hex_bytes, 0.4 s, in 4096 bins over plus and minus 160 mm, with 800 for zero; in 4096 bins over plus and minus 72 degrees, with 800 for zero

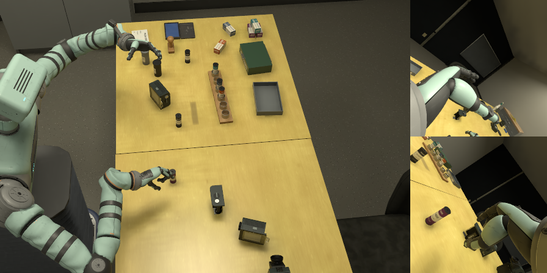R -114 1398 845, 51 86 6, 75 -47 46, 32, tips 12 9 105, 13 70 106, 5 37 63. L -185 1097 1152, 15 -16 -98, -99 -3 -15, 81, tips 13 10 103, 18 -89 104, 3 -89 105. Camera 2258, 1 80 60, 100 -2 0

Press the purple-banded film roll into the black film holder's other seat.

A4B7BD7D07FA6905D299F8008008008008008008008008008008007FC800800800000800800800800800800800800800
